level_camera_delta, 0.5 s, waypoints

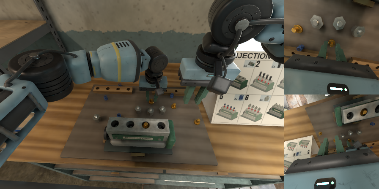R 146 263 218, 0 100 0, -100 0 4, 23. L 45 428 358, 0 100 -1, -100 0 5, 26. Base. Head 3 48. Camera 473, 0 74 67, 100 0 0

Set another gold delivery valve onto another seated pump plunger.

R500500500 L500501500500500500474
